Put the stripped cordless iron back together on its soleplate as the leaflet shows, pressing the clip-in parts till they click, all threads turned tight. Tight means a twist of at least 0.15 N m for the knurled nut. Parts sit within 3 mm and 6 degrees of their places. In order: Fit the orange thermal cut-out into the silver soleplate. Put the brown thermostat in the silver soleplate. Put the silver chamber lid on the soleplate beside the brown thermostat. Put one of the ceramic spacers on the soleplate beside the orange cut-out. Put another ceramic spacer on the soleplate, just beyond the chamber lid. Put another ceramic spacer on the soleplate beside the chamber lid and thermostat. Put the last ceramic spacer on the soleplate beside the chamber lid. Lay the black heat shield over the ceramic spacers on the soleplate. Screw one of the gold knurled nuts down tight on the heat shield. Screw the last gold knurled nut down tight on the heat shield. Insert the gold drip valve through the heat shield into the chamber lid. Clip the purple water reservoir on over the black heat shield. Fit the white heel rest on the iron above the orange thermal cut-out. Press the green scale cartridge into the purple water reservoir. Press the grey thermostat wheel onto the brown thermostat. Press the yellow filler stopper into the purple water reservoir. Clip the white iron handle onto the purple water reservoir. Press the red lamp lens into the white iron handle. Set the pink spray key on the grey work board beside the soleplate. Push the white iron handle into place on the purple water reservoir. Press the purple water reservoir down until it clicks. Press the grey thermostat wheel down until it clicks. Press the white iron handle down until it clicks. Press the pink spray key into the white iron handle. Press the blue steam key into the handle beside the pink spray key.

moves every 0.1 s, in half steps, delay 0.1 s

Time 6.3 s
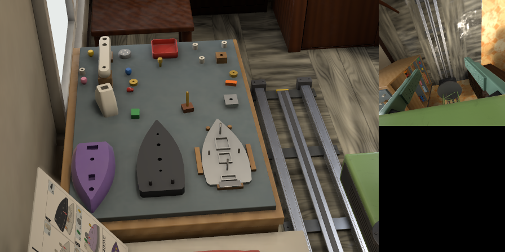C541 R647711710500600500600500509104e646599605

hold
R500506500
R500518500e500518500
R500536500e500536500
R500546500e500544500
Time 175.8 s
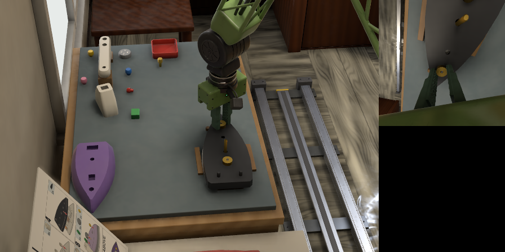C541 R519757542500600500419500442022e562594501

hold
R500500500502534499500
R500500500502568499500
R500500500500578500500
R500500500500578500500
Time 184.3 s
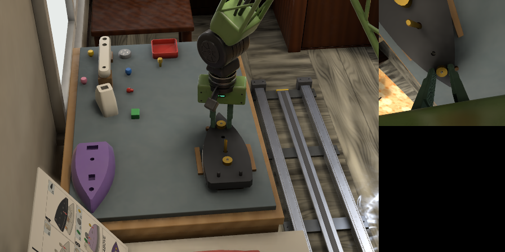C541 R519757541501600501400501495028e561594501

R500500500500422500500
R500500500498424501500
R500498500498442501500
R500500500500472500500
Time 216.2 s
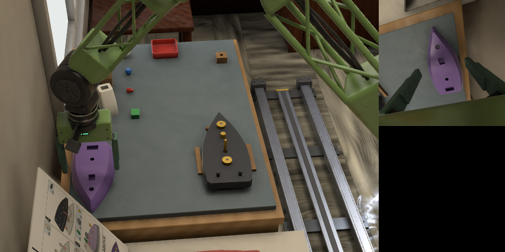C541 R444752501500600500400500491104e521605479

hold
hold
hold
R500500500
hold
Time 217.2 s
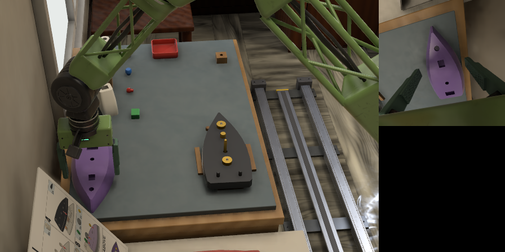C541 R444756501500600500400500491104e518608480

R500532500
R500522500
R500510500
R500504500
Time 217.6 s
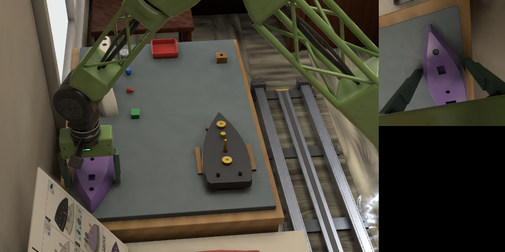C541 R444762501500600500400500490104e516611480

hold
R500500500500500500480
hold
hold
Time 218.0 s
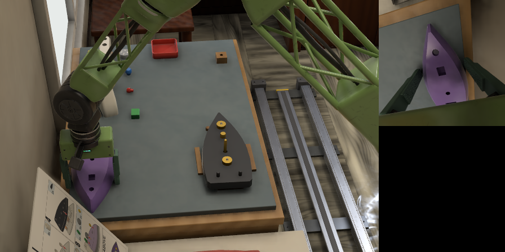C541 R444763501500600500400500490093e516611481

hold
hold
hold
hold
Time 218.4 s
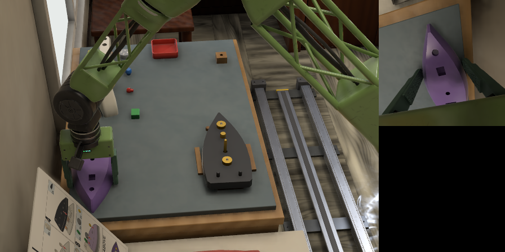C541 R444763501500600500400500490092e516611480

hold
R500472500500504500500
R505444502500512500500
R516428506500530500500
R524430510500548500500
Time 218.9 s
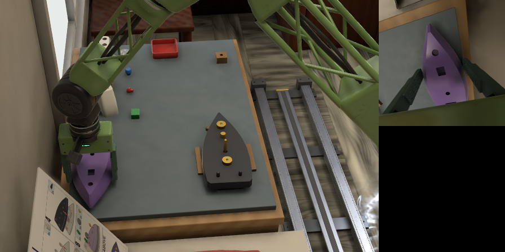C541 R445755501500600500400500498092e521605480

R529440512502556499500
R532454515502556499500
R536466517500556500500
R540470518499558498500
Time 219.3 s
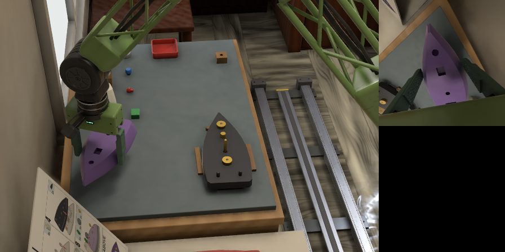C541 R452743504500600500408500539092e531597480

R542474517499558498500
R543480519500556500500
R548482521500556500500
R548484521502556499500
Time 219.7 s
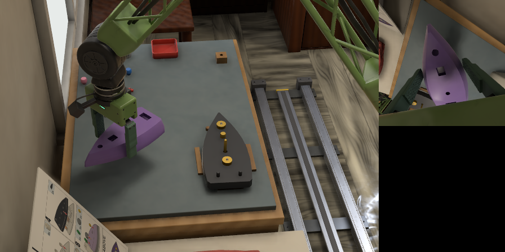C541 R461738508500600500434500575092e539591481

R545490520502556499500
R547490519500558500500
R548492521499558498500
R548494521499556498500
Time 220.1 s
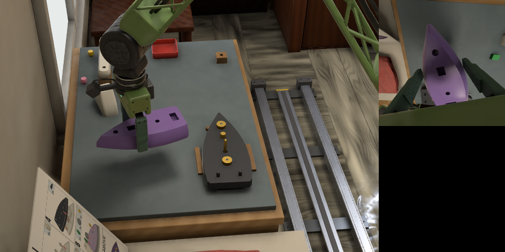C541 R472735513500600500474500596092e546587483

R548496521500556500500
R550498520500558500500
R547500519501558497500
R548500521501556497500
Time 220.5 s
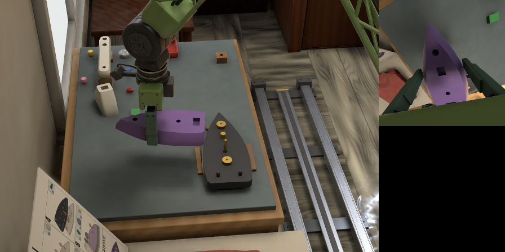C541 R483735517500600500518500598092e552584485

R548498521500556500500
R550500520500556500500
R548500521499556498500
R547502519499556498500
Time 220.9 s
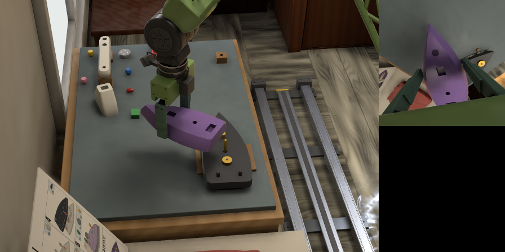C541 R494735522500600500558500581092e558581488

R548502521502558499500
R548502521502558499500
R548504521500556500500
R550506520500556500500
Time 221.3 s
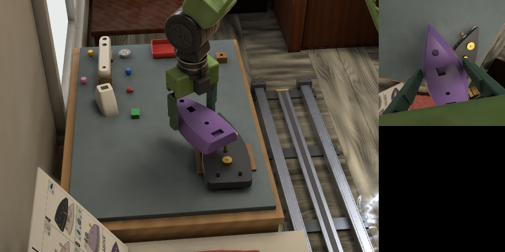C541 R504736526500600500588500548092e564579491

R558512523499556498500
R563518525500550500500
R551524522500532500500
R531526513500514500500
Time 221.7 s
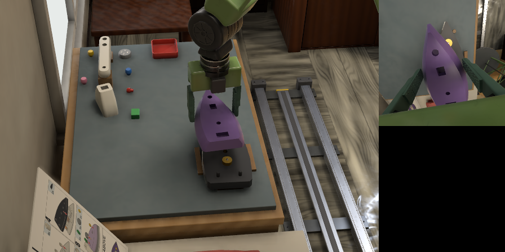C541 R517739532500600500599500510092e568579495

R513524505499506498500
R503514501
hold
hold
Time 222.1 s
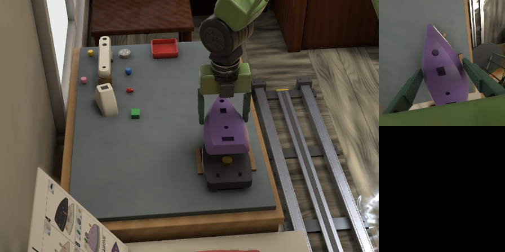C541 R520744533501600500600499506092e566580498

hold
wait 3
R500502500
R502506499
R502510499
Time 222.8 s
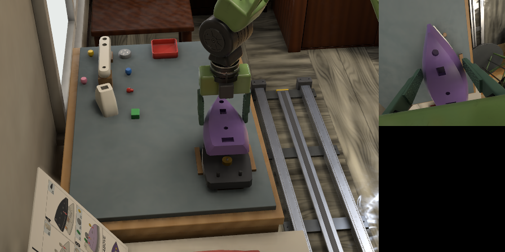C541 R520744533501600500600499506092e566581498

R500510500501500502500
R500510500
R502510499
R500510500
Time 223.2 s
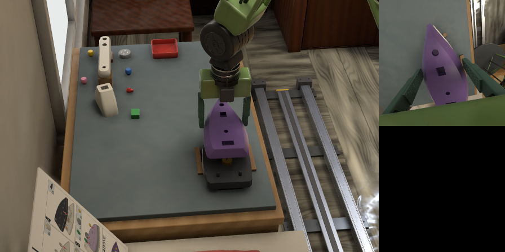C541 R520747532500600501600500506092e564582499

R500510500
R500510500
R500510500
R500510500
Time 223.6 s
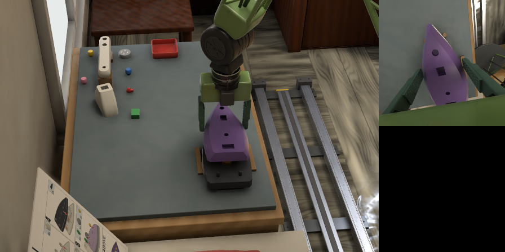C541 R520749533500600501600500506092e563583501

R500510500
R500510500
R500510500
R500510500
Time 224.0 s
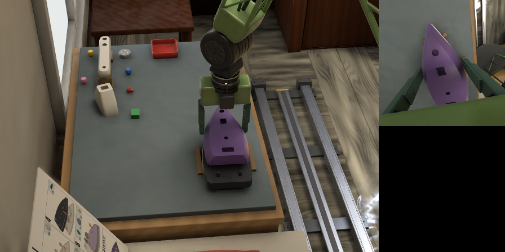C541 R520752533500600500600500506092e561585502

R500510500
R499510498
R499508498
R500506500
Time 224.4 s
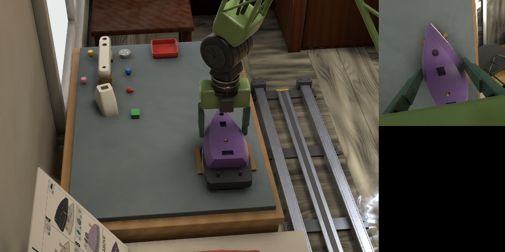C541 R520754532500600500600500506092e559586503

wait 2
R500506500
R500510500
R500514500
R500520500
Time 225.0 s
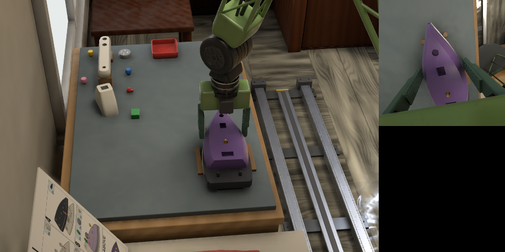C541 R520754532500600500600500506092e559586503

R500526500
R500528500500500500500
R501528502
R501526502
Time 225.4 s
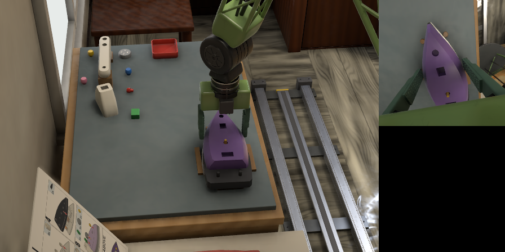C541 R520755532500600499600500506092e558587504

R500512500
R500500500
R500498500
hold
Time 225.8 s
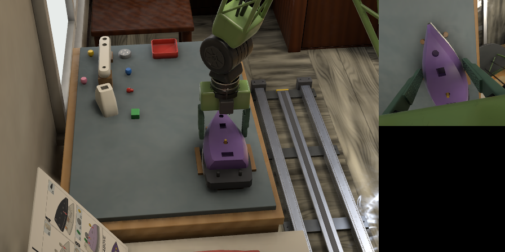C541 R520755533500600500600500506092e559587504

hold
R500498500500500500510
hold
hold
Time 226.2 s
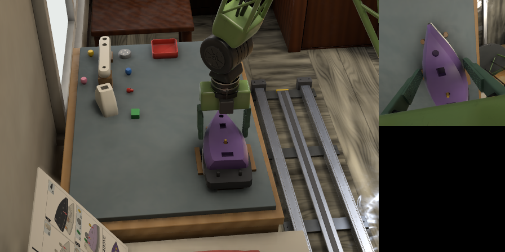C541 R520755532500600500600500506102e559586504

hold
R500488500
R500462500
R487442505
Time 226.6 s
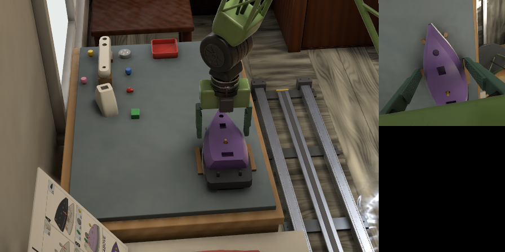C541 R520751533500600500600500506102e562584502

R462436518500498500500
R439450530500494500500
R423466539500490500500
R414480543500490500460
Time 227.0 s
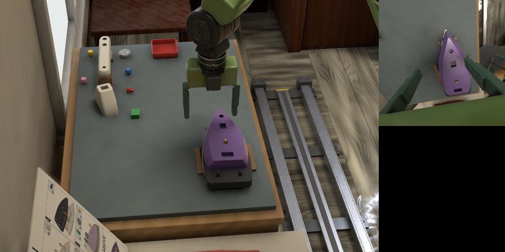C541 R508739539500600500599500511102e563582499

R410490545500490500460
R413494546500488500460
R413496546501488502461
R410498545501490502500
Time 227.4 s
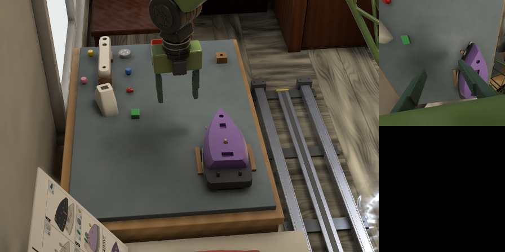C541 R488737549500600500598500519060e553590504

R410500545500490500500
R410504545500488500500
R412504544501488502500
R412506544501490502500
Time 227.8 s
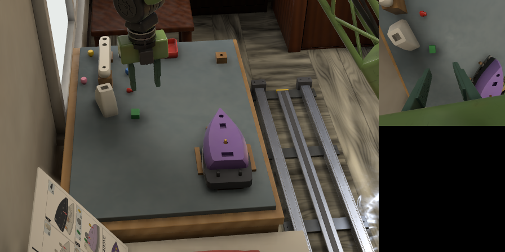C541 R468738559500600500596500527049e541600510

R413508546501490502500
R413514546501490502500
R416520542501492502500
R433526533501494502500
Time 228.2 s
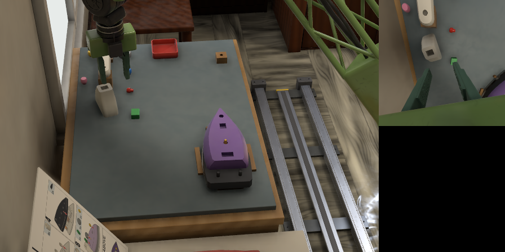C541 R449740569500600499594500534049e529613516

R461530521
R482524510
R494518502
R500510500
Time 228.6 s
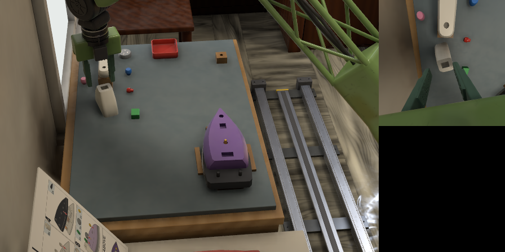C541 R443746572500600500593501536049e525619519

hold
hold
hold
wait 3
R508514503501496497500
